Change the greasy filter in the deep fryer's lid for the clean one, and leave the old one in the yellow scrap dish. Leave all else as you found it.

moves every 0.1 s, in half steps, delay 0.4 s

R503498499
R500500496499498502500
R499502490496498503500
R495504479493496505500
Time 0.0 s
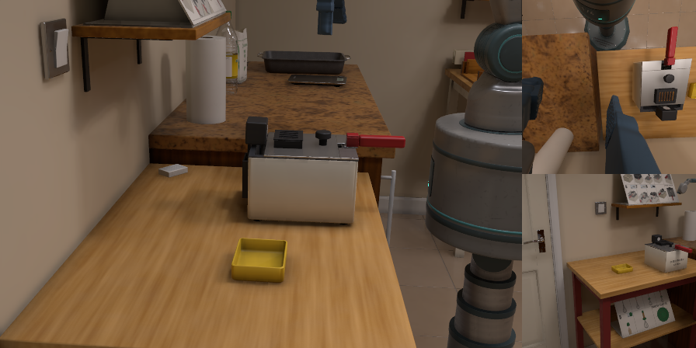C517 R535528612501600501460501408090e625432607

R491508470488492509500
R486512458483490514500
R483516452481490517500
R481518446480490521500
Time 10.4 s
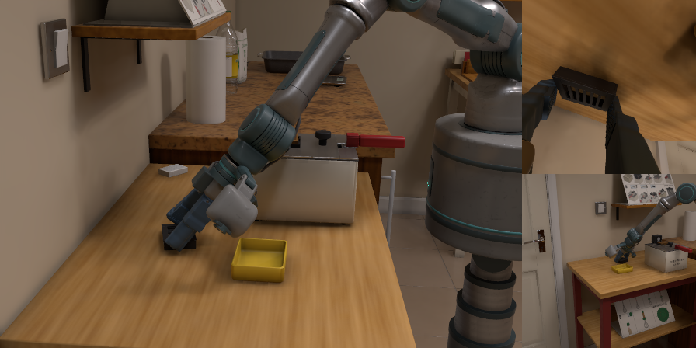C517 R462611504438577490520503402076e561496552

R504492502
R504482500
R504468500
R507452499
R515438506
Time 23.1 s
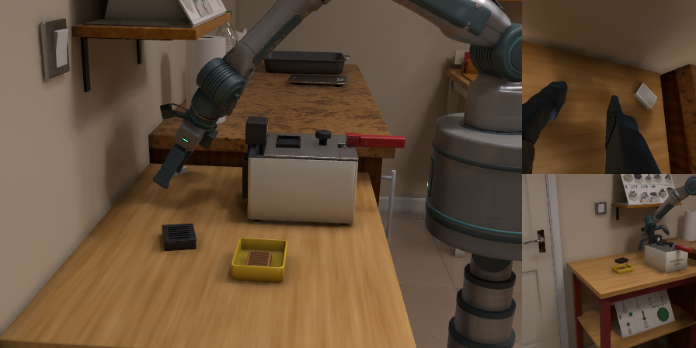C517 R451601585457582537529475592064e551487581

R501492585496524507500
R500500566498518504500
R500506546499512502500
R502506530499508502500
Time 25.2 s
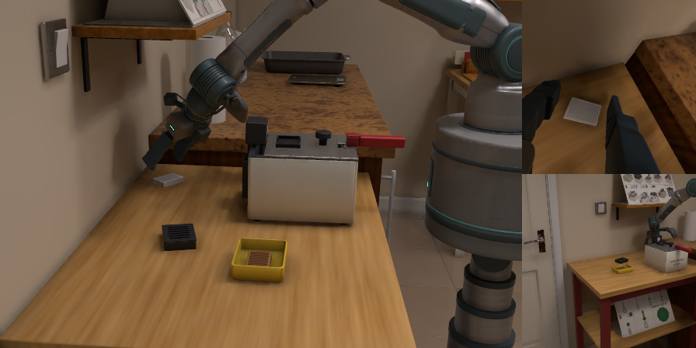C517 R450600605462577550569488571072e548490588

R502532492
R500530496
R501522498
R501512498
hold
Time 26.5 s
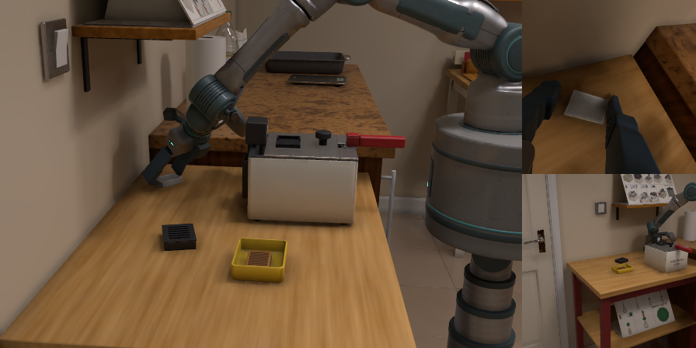C517 R450608603462578550569488571072e546495586

R504488500500500500490
R506478501500500500490
R515466501500496500500
R530456500500492500500
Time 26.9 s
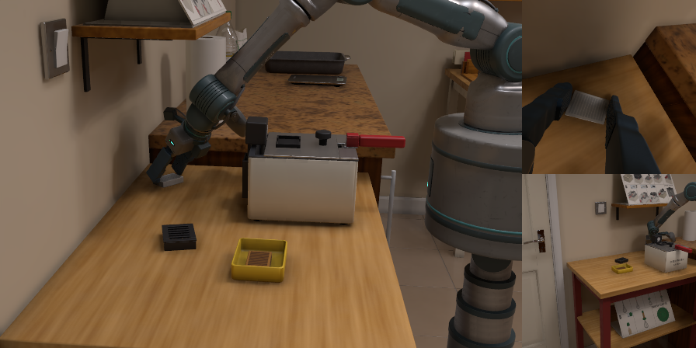C517 R450608603461578550569489571057e546495586

R546442500500488500500
R558434498500486500500
R571430500500480500500
R578426499500478500500
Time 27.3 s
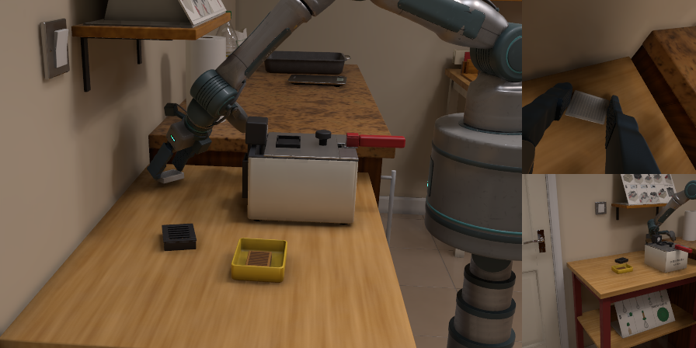C517 R451605603461578549568488572057e547492587

R583426498501476498500
R583426495501474498500
R582428492501474498500
R583428491500476500500
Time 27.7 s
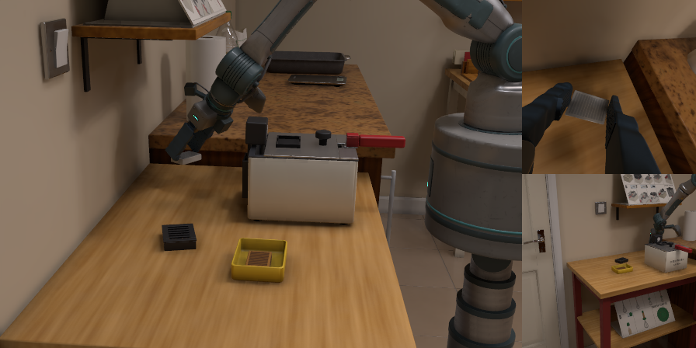C517 R462592603455577544559489580057e557474588

R583428486500476500500
R583430482500476500500
R582434474501478498500
R583440466501478498500
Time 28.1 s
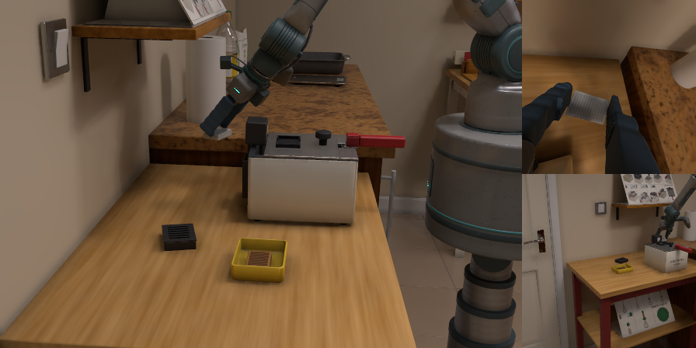C517 R478577601447577535543489590057e574455592

R582452449501480498500
R579466436498482499500
R566488422498484499500
R555504416498486499500
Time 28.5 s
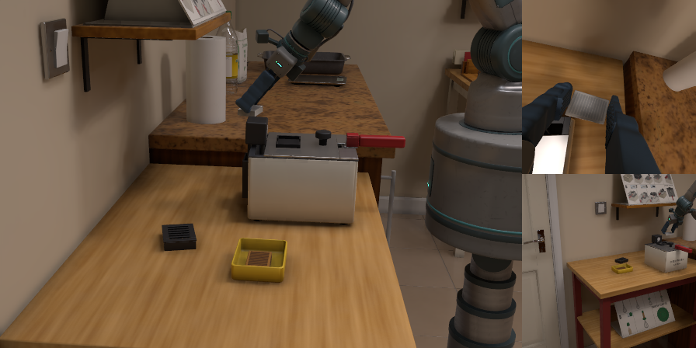C517 R495563597442577526527489596057e595442596

R543516421501488498500
R534518430500490500500
R526518448498494499500
R519518465498496499500
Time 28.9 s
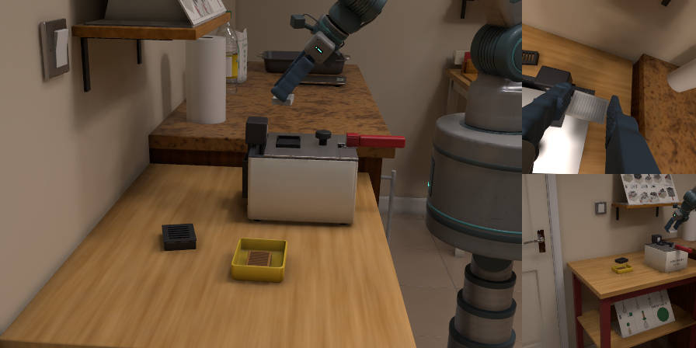C517 R510556587439577519515488598057e611436596

R513516480
R509512487
R506506494498498499500
R504502497
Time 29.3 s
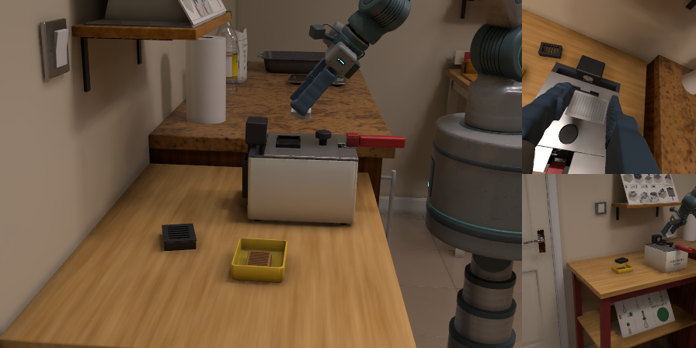C517 R518559570438577514508488599057e611436591

hold
hold
hold
hold
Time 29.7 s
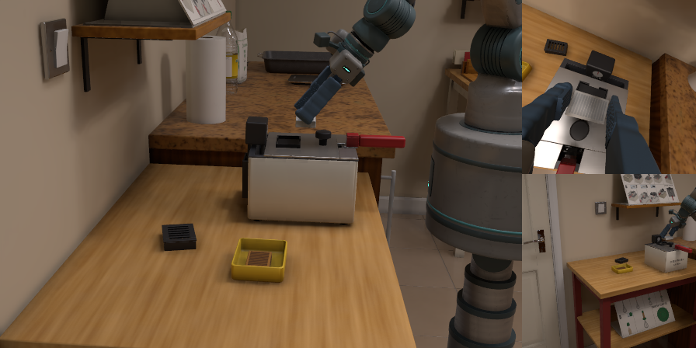C517 R520562567438578513506488599057e610437589

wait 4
R481506501502500496500
R460514503505500491500
R455518503507500488500
R469516503507500488500
R487514502505500491500
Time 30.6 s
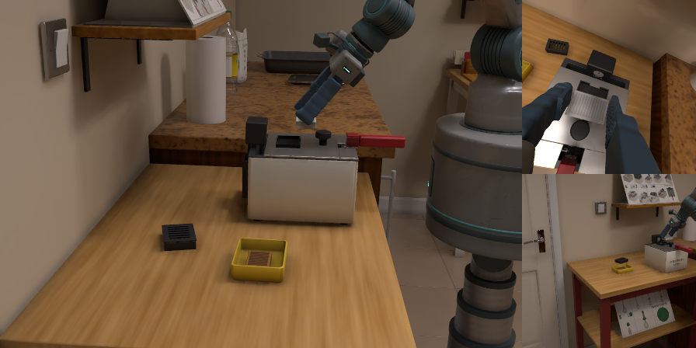C517 R520563567438578512506489599057e610437589

R499516502503500495500
R504514502
R502508501
R500502500
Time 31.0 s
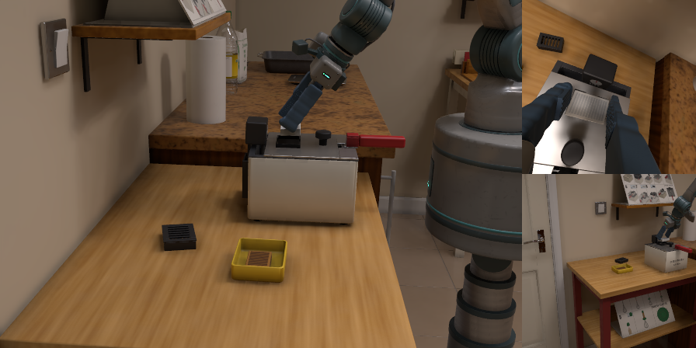C517 R512567567445582516505484599057e601440586

R499500497
R499502497499500502500
R502504501499500506500
R506506506494500515500
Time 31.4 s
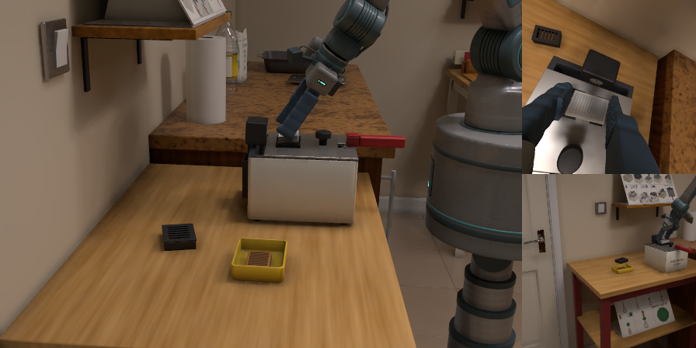C517 R511570567447583517504483598057e598442585

R508508507489500519500
R507506504491500513500
hold
hold
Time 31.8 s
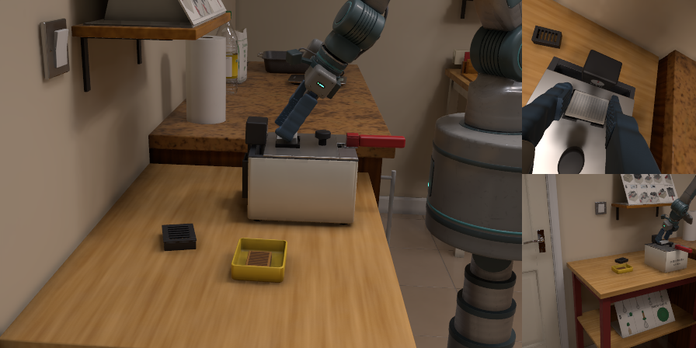C517 R510571567446582517504483598057e597443584

hold
R504500500500500500533
hold
hold
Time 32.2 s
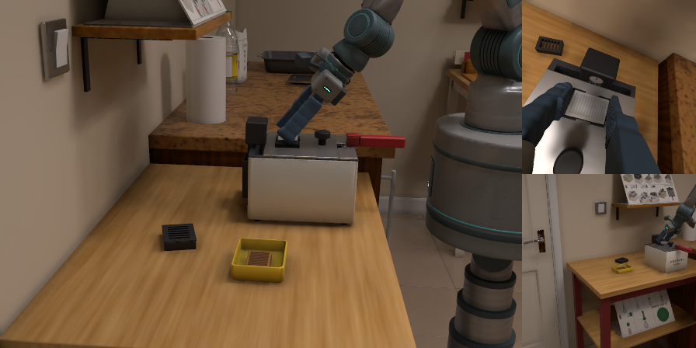C517 R511572567438578512506489599057e597442584

hold
R502496501
hold
R502492501499500502500
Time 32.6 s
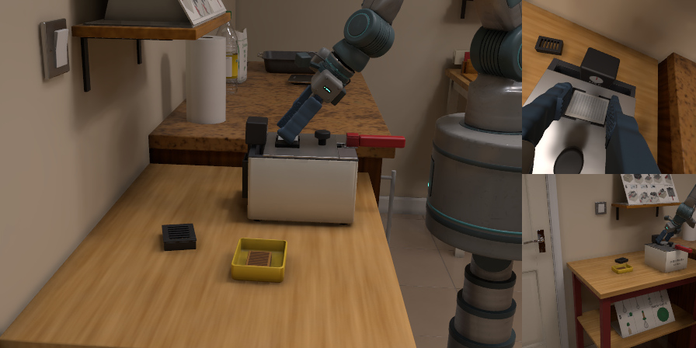C517 R511573567438578512506489599063e597442584

R504484502
R502476501500498504500
R501468498502494505500
R499460481509484505500
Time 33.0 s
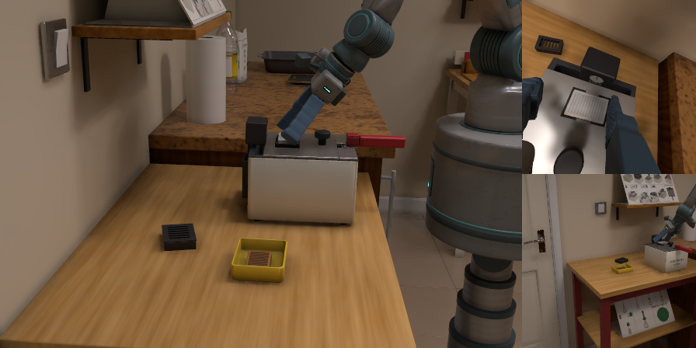C517 R511573567438578512506489599090e597443584

R495450459516468504500
R492452439523456504500
R490462426531448501500
R489478424534446500500
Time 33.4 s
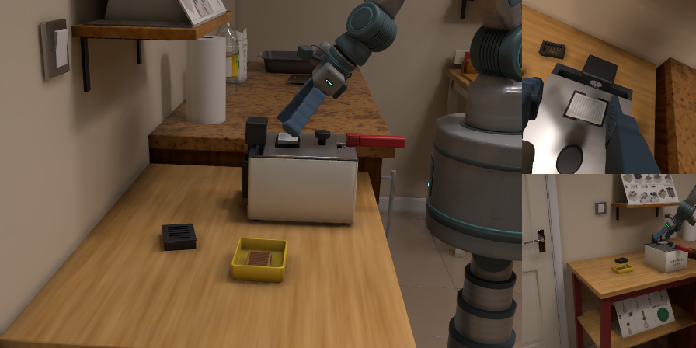C517 R511568567436576511503488599090e600441586

R489490425537446500500
R488498430537446500500
R491502433537446500500
R492506436537444500500
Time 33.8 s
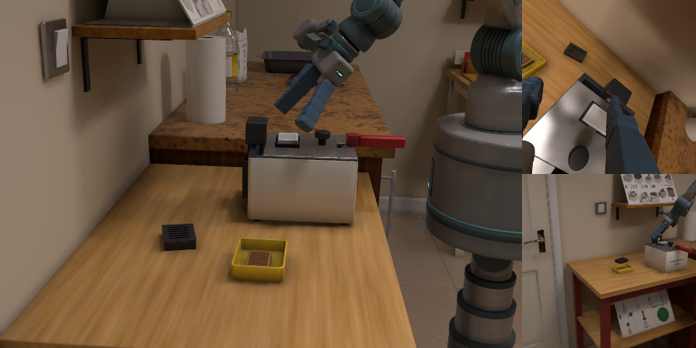C517 R509559553433574504471469591090e605439585

R492508439537446500500
R490510440538446501500
R489512441538446502500
R485514444538446502500
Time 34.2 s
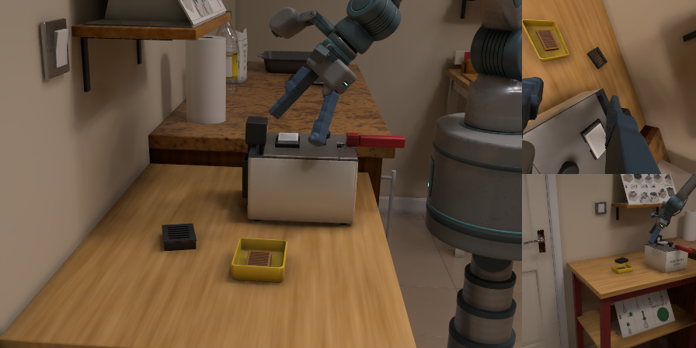C517 R506560539434575498440449562090e602442580

R484516446538446502500
R478520449537446504500
R473522453537444504500
R468524458537444504500
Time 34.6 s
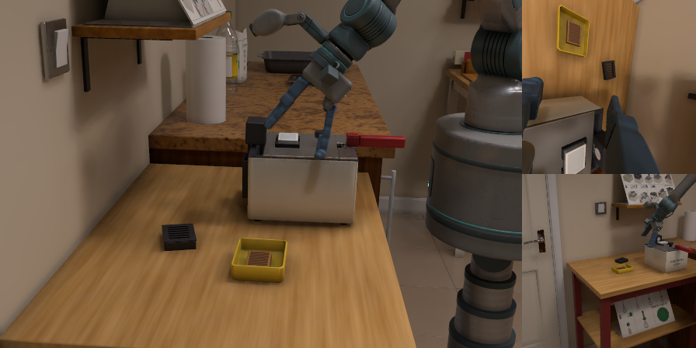C517 R504563527435576494425438524090e598446574

R467526461536446506500
R462532465536448506500
R458534472536448506500
R453534477535448508500
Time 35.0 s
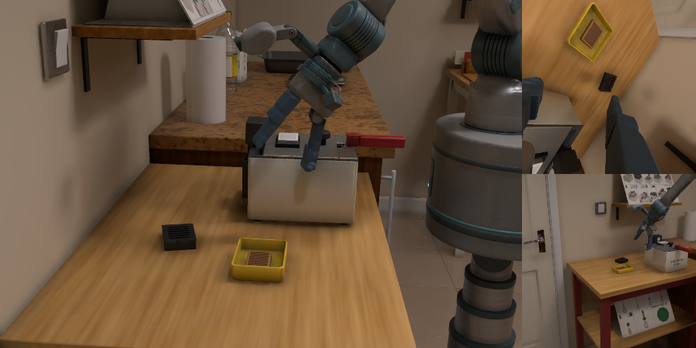C517 R498568515438578490427438470090e592451567

R451536482536448509500
R449540486536448509500
R444542490534450509500
R440544492534450509500
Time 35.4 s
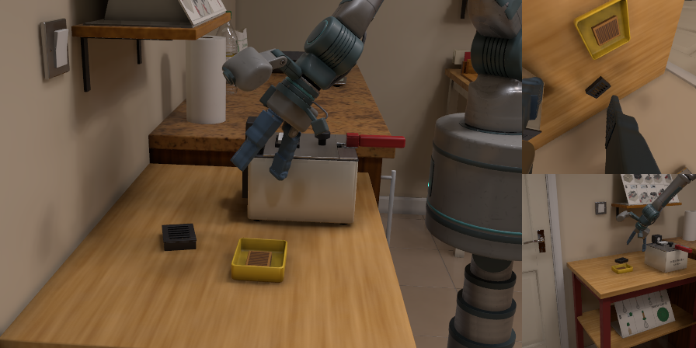C517 R489576508440579487449450430090e584459562

R440546492533452511500
R443548492528456511500
R448546494525464509500
R459540496518472508500
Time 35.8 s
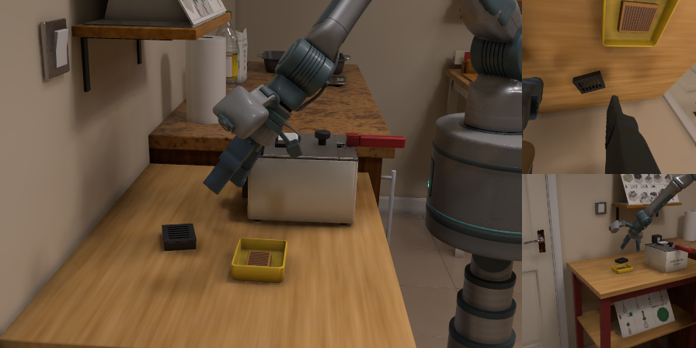C517 R477586505441579486482470406090e575470558

R473530495512480507500
R486520497507488504500
R496508500
R501502503502498501500
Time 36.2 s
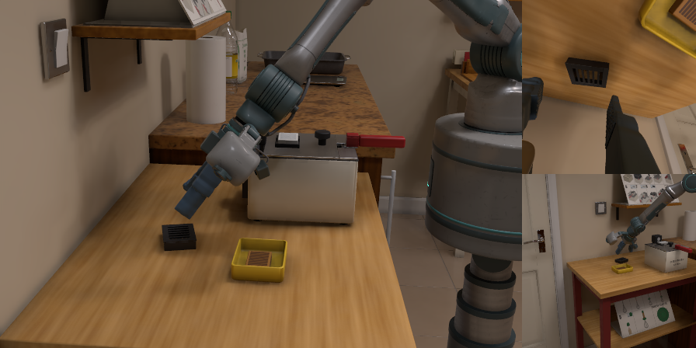C517 R465596504441579485512490401090e566483556

hold
hold
hold
R503514504
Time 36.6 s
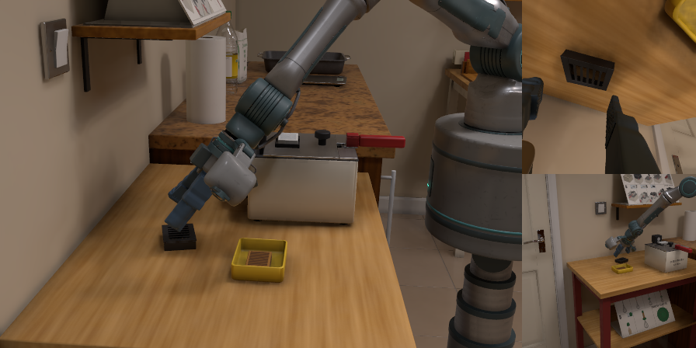C517 R462601503441579484520495402090e562489555

R501530507
R500536509
R501528507
R504520505
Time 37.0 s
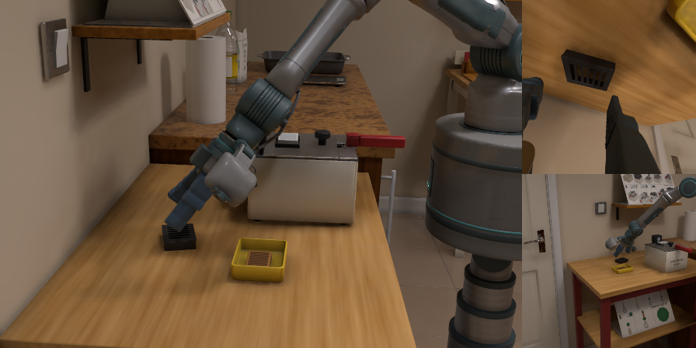C517 R462601503440579484520495402090e562489555

R504512505
hold
R504500502
hold
